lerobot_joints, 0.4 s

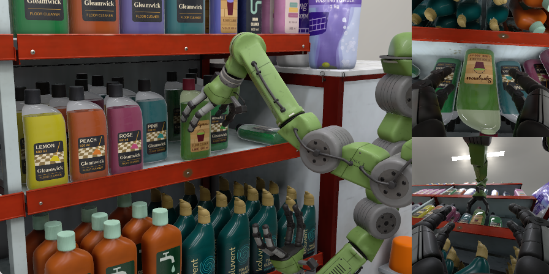R joints -20 6 -5 48 -56 151 -33, 409 -103 1008, 30 1 95, -65 -73 21, 104, tips 18 -60 147, 18 60 147, -18 60 147, -18 -60 147. L joints -33 35 56 50 142 128 37, 603 -176 1253, 45 -44 -77, 69 72 -1, 102, tips 18 59 146, 18 -60 146, -18 -59 146, -18 59 147. Torso joints 743. Camera 448 1215 1482, 11 -98 -19, -99 -11 0
{"right_j1.pos": -20.4, "right_j2.pos": 6.5, "right_j3.pos": -5.0, "right_j4.pos": 48.0, "right_j5.pos": -56.2, "right_j6.pos": 150.7, "right_j7.pos": -32.7, "right_grip.pos": 82, "right_thumb_x.pos": 18.4, "right_thumb_y.pos": -60.0, "right_thumb_z.pos": 146.7, "right_index_x.pos": 18.4, "right_index_y.pos": 59.6, "right_index_z.pos": 146.7, "right_middle_x.pos": -18.4, "right_middle_y.pos": 60.1, "right_middle_z.pos": 146.6, "right_ring_x.pos": -18.4, "right_ring_y.pos": -59.7, "right_ring_z.pos": 146.7, "left_j1.pos": -32.7, "left_j2.pos": 35.5, "left_j3.pos": 55.9, "left_j4.pos": 50.1, "left_j5.pos": 141.6, "left_j6.pos": 128.4, "left_j7.pos": 37.3, "left_grip.pos": 81, "left_thumb_x.pos": 18.3, "left_thumb_y.pos": 58.6, "left_thumb_z.pos": 146.3, "left_index_x.pos": 18.4, "left_index_y.pos": -59.6, "left_index_z.pos": 146.4, "left_middle_x.pos": -18.4, "left_middle_y.pos": -59.2, "left_middle_z.pos": 146.2, "left_ring_x.pos": -18.4, "left_ring_y.pos": 59.3, "left_ring_z.pos": 146.5, "t1.pos": 743.5}

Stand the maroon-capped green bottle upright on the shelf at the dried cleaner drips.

{"right_j1.pos": -20.4, "right_j2.pos": 6.8, "right_j3.pos": -5.3, "right_j4.pos": 47.7, "right_j5.pos": -56.6, "right_j6.pos": 151.3, "right_j7.pos": -33.1, "right_grip.pos": 82, "right_thumb_x.pos": 18.3, "right_thumb_y.pos": -59.6, "right_thumb_z.pos": 146.7, "right_index_x.pos": 18.4, "right_index_y.pos": 59.5, "right_index_z.pos": 146.7, "right_middle_x.pos": -18.4, "right_middle_y.pos": 60.0, "right_middle_z.pos": 146.5, "right_ring_x.pos": -18.4, "right_ring_y.pos": -59.5, "right_ring_z.pos": 146.6, "left_j1.pos": -30.9, "left_j2.pos": 21.9, "left_j3.pos": 71.6, "left_j4.pos": 53.4, "left_j5.pos": 135.8, "left_j6.pos": 138.9, "left_j7.pos": 29.9, "left_grip.pos": 81, "left_thumb_x.pos": 18.3, "left_thumb_y.pos": 58.7, "left_thumb_z.pos": 146.2, "left_index_x.pos": 18.4, "left_index_y.pos": -60.0, "left_index_z.pos": 146.5, "left_middle_x.pos": -18.4, "left_middle_y.pos": -58.8, "left_middle_z.pos": 146.3, "left_ring_x.pos": -18.4, "left_ring_y.pos": 58.9, "left_ring_z.pos": 146.6, "t1.pos": 744.1}
